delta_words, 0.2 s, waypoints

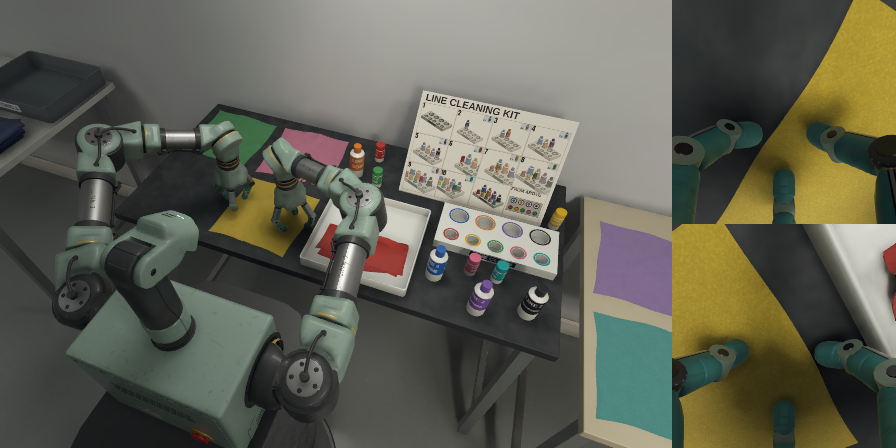R -113 928 799, 7 100 -1, 9 -2 -100, 57, tips 0 -39 147, 30 17 146, -31 18 146. L -297 928 884, -5 100 5, 81 1 58, 39, tips 0 28 146, 24 -14 146, -24 -14 146. Base. Camera 946, 0 76 65, 100 0 0

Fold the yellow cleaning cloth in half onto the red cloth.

R up 7 near 6 tipaway 1 tipright 1 close 1t500502499i501501500m500500500 L left 4 up 7 near 3 tipaway 1 tipright 1 open 16t500508500i507496501m493496500 B500499500
